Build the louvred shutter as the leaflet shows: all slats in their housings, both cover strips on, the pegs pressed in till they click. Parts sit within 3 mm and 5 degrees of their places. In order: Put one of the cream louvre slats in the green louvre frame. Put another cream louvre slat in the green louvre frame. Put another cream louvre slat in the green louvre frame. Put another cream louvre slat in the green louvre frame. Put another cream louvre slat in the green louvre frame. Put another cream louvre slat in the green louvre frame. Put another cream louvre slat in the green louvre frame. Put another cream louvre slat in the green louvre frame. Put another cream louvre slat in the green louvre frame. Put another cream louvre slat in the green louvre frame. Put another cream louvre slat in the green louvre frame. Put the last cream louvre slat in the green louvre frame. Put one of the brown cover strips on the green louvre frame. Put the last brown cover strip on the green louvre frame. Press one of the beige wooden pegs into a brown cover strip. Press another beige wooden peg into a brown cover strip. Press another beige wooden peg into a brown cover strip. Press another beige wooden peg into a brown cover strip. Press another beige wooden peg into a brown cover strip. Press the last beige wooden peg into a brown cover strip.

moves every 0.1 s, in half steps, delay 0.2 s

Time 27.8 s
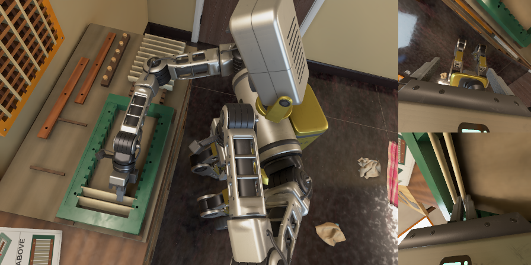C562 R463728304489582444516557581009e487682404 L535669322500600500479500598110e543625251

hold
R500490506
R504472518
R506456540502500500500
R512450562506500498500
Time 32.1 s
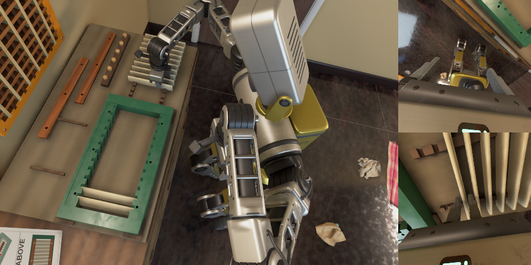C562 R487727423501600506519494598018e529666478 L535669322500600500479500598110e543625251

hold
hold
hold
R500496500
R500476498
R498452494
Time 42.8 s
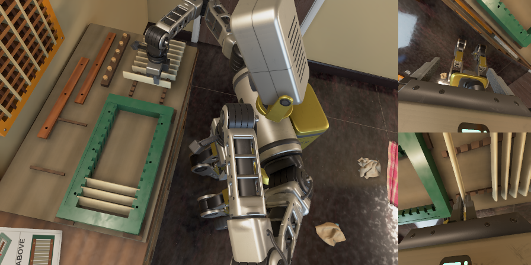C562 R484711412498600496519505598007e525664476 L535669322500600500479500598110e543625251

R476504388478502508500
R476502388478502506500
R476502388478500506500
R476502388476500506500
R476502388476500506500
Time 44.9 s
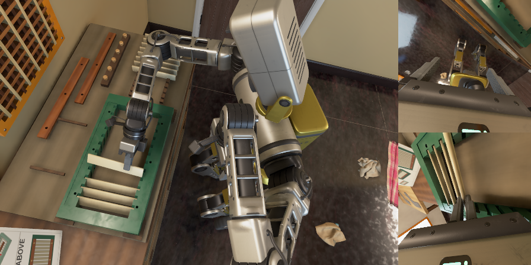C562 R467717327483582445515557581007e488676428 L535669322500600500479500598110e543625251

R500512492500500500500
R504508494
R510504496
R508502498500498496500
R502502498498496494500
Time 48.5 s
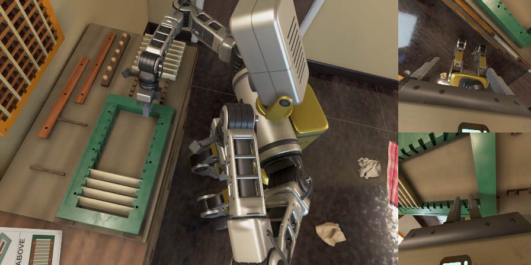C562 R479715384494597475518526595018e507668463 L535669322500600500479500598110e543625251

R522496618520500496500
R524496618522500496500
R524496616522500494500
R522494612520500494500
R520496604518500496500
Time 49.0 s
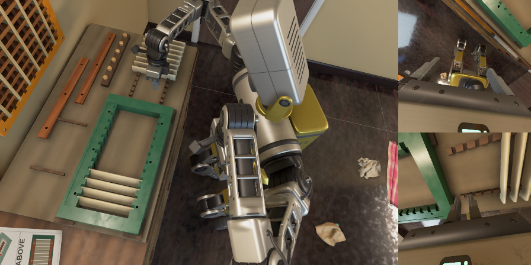C562 R485714415498600493519508598018e526665477 L535669322500600500479500598110e543625251

R516496580516500498500
R510498552510500498500
R504500526506500498500
hold
hold
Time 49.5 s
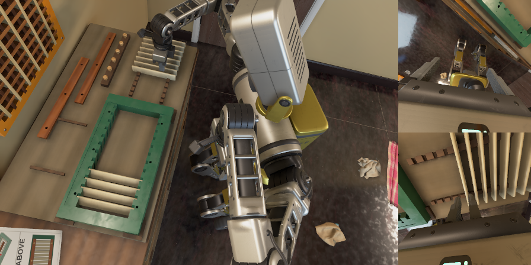C562 R490713436501600505519495598018e541663482 L535669322500600500479500598110e543625251

hold
hold
R500514500
R500532502
R500546504
R502550504
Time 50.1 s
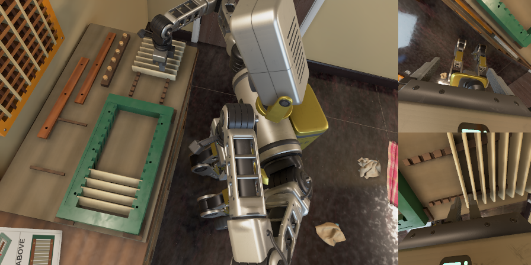C562 R489715436501600506519494598018e541663482 L535669322500600500479500598110e543625251

R502542502
R500532502
R498520500
R500510500
hold
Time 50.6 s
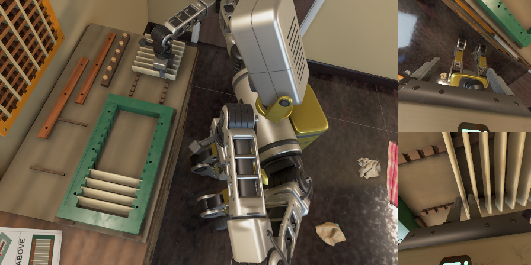C562 R490726437501600506519494598018e542663482 L535669322500600500479500598110e543625251

hold
R500500500500500500482
hold
hold
hold
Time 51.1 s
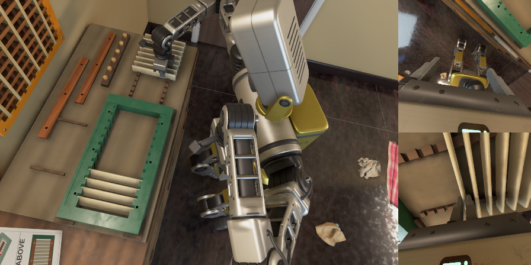C562 R490727437501600506519494598007e542663482 L535669322500600500479500598110e543625251

R500496500
R500476498
R498454494
R496432480498500502500
R492426458494500502500
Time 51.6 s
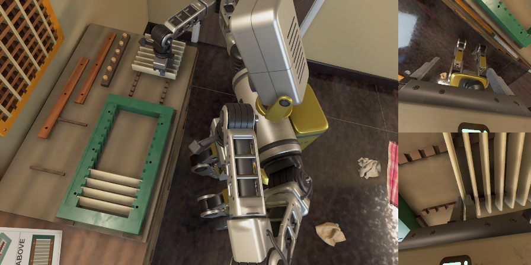C562 R490724437501600506519494598007e542663482 L535669322500600500479500598110e543625251

R486450428486500502500
R478480402480500504500
R476498390478500506500e432502476
R478502388478500506500e432500470
R476502388478500508500e434502468
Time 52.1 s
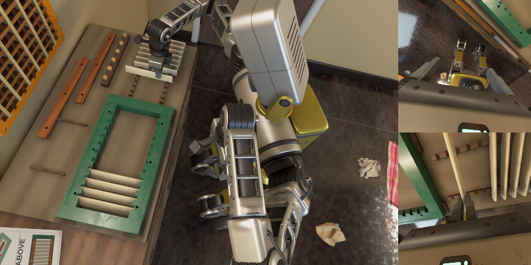C562 R486711419498600495519505598007e533664480 L535669322500600500479500598110e543625251

R476504388478500506500e434506462
R476502388478500506500
R476502388478502506500
R476502388478502508500
R476502388476500508500
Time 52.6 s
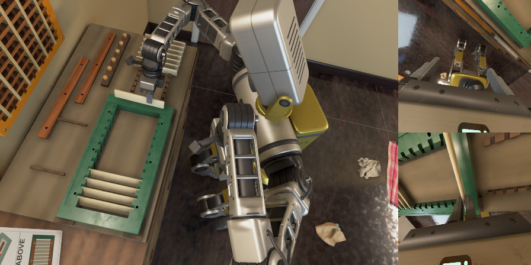C562 R480712389493597476519525595007e514665470 L535669322500600500479500598110e543625251

R476502388476500508500
R476500390478500506500
R476500390478500506500e454514434
R476502390478502508500e460516436
R476508396480502508500e466520438
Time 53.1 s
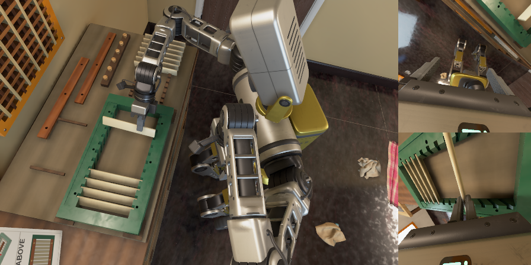C562 R474712359488590457517544588007e499670454 L535669322500600500479500598110e543625251

R480514408482500506500
R484520436488500504500
R490522462
R494516484
hold
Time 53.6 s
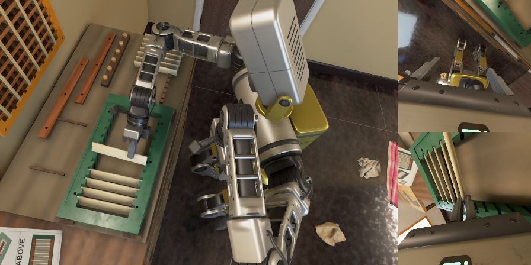C562 R469715337484582445515557581007e491674438 L535669322500600500479500598110e543625251

hold
R500500502
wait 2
R498506496
R498514492
R498516488
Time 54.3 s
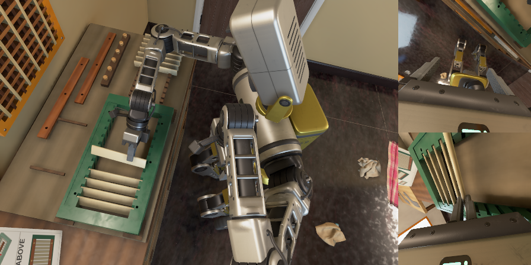C562 R468717335483582445515557581007e490676436 L535669322500600500479500598110e543625251

R500512490
R504508494
R508504498
R508502498500498496500
R504502498500496494500
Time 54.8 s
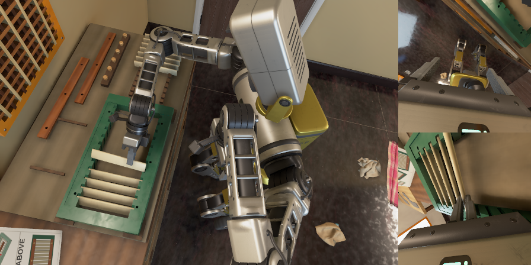C562 R468720333483582445515557581007e490677434 L535669322500600500479500598110e543625251

R500504496500494492500
R500508494500494494500
R498514490
R496522486
R496526484
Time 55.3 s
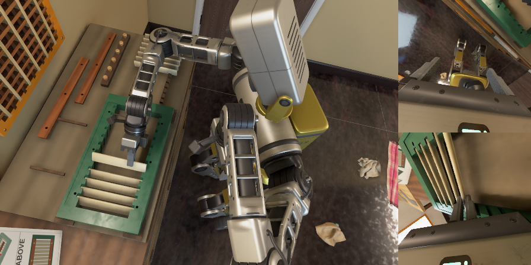C562 R468721332489582444515557581007e489678433 L535669322500600500479500598110e543625251

R496526484
R498520486500500500500
R498514492
hold
R500502500
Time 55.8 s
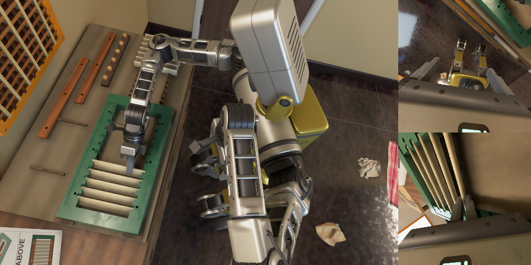C562 R468727328490582444515557581007e489681429 L535669322500600500479500598110e543625251

hold
hold
R500500500500500500511
hold
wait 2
R500490508
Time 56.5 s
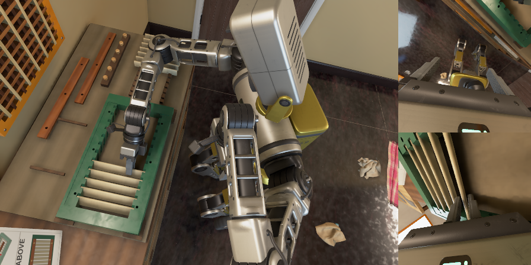C562 R468728328490582444515557581018e489682429 L535669322500600500479500598110e543625251

R504470520
R508454544502500500500
R514450572508500498500
R518462594512500498500
R520480606516500496500
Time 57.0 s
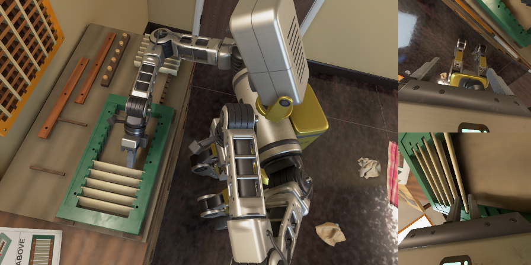C562 R469721335489583445515556582018e490679434 L535669322500600500479500598110e543625251

R522494612520500496500
R524498614520500496500
R524498614520498496500e548472570
R524498616522498494500
R524496616522500494500
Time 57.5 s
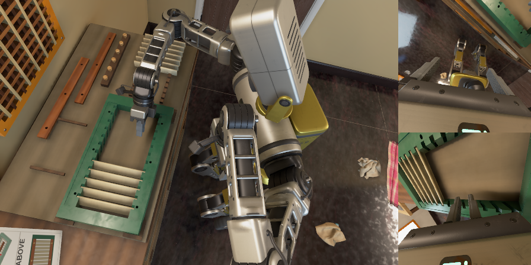C562 R475717363492591459517542589018e499672453 L535669322500600500479500598110e543625251

R524496616520500496500
R522496616520500496500
R522498616522500494500
R524498616522500494500
R524496616520500496500
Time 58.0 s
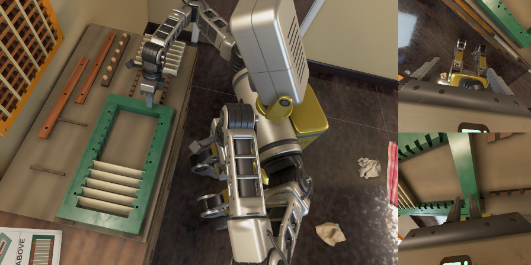C562 R481715394495597476518524595018e515667470 L535669322500600500479500598110e543625251

R524494616520500496500
R524496616522500496500
R522496614522500496500
R520496608520500496500
R518496590516500496500
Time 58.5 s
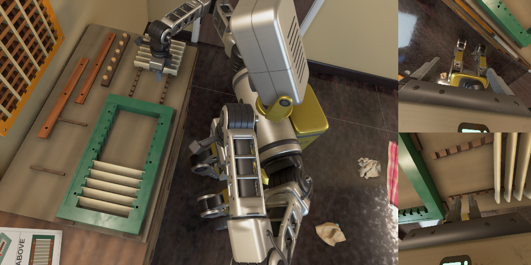C562 R487714425498600495519506598018e535664480 L535669322500600500479500598110e543625251

R512498566512500496500
R508498538508500498500
R504500516
hold
hold
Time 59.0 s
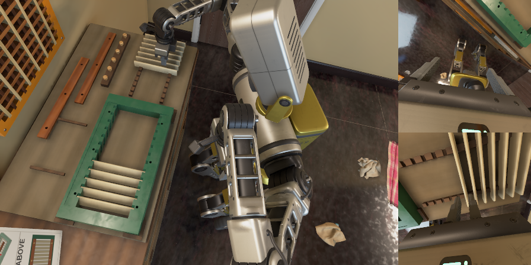C562 R491713443501600505519495598018e548662483 L535669322500600500479500598110e543625251

hold
hold
R498514500
R498532500
R500546502
R502550502
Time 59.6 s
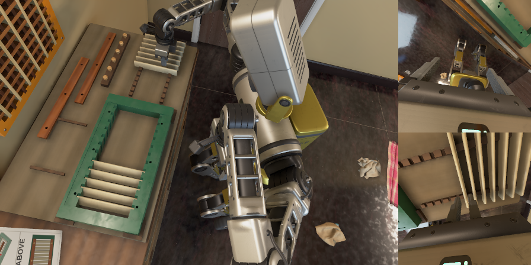C562 R491715443501600506519494598018e548662483 L535669322500600500479500598110e543625251

R502542502
R500530502
R498518500
R500510500
R500504500
